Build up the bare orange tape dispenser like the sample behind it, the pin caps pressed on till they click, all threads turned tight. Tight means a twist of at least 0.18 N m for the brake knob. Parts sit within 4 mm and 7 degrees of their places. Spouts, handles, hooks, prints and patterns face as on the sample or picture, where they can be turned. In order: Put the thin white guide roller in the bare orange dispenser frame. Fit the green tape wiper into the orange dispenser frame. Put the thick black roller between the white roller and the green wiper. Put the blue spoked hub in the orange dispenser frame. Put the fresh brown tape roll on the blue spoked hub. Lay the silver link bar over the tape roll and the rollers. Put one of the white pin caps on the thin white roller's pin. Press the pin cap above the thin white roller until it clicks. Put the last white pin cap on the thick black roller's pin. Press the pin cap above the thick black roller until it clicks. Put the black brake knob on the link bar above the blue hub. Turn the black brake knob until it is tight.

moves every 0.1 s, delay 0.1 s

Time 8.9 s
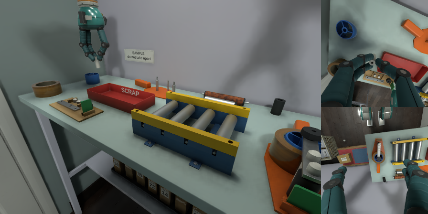C525 R553483284500600500421500561126t500425646i512574647m488574647e607436234 L449519390500600499597500475000t500508644i512492646m488492645e407457329

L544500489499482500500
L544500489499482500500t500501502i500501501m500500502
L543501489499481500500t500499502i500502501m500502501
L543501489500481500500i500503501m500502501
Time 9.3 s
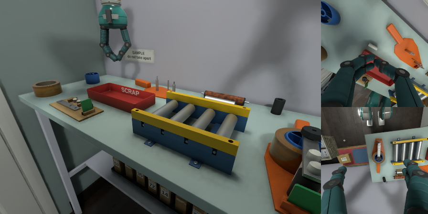C525 R554482285500600500420500560126t500425646i512574647m488574647e609436235 L468519386500600498600500503000t500507644i512493646m488493646e416460334

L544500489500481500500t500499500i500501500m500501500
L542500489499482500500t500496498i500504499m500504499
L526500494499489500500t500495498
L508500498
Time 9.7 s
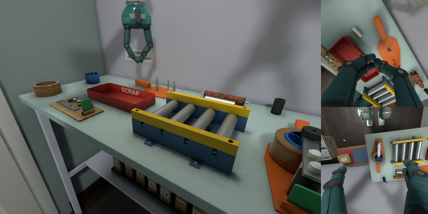C525 R554482285500600500420500560126t500425646i512574647m488574647e609436235 L487518381500600498595501530000t500505645i512496646m488495646e426464339

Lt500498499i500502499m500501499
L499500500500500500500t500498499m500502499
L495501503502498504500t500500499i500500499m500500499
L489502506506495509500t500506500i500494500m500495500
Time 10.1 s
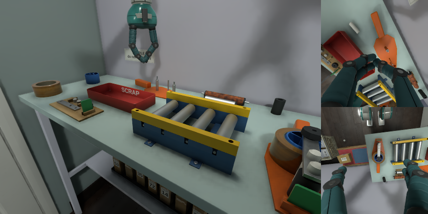C525 R554482285500600500420500560126t500425646i512574647m488574647e609436235 L486518381498600499595502532000t500505645i512496646m488495646e426464339

L480504509511492516500t500511501i500490501m500490501
L471506513515489522500t500511501i500489501m500490501
L467510515518487524500
L467514515520487523500i500496500m500496500
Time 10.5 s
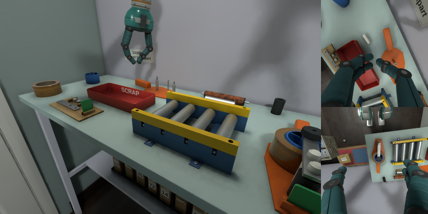C525 R554482285500600500420500560126t500425646i512574647m488574647e609436235 L474521387468593517585520549013t500516646i512485647m488486647e428464339

L473523513517490519500
L482534509511494513500
L490534505506497507500
L496526501
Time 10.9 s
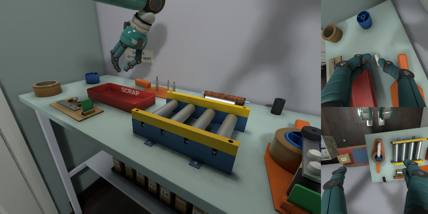C525 R554482285500600500420500560126t500425646i512574647m488574647e609436235 L465532391448581529575526561016t500517646i512484647m488484647e430471340

L500515500
L500508500
L500504500
L500502500500500500500
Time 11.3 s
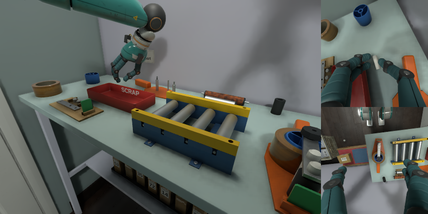C525 R554482285500600500420500560126t500425646i512574647m488574647e609436235 L465538392447580530574526562016t500517646i512484647m488484647e431473340

hold
hold
hold
L502507500501500500500
L504515500501501499500
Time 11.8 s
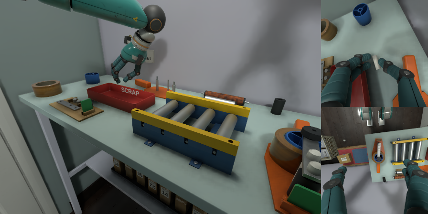C525 R554482285500600500420500560126t500425646i512574647m488574647e609436235 L465538392447580530574526562016t500517646i512484647m488484647e431474340

L503516500
L501511500
L500506500
hold
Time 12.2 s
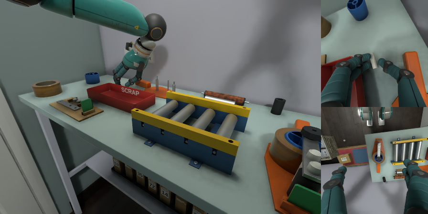C525 R554482285500600500420500560126t500425646i512574647m488574647e609436235 L466544392448580531575525561015t500516645i512484647m488484647e432476340

hold
Lt500496500i500505500m500504500
Lm500505500
L500502499500500501500t500496500i500505500
L500501500t500496500i500506500m500505500
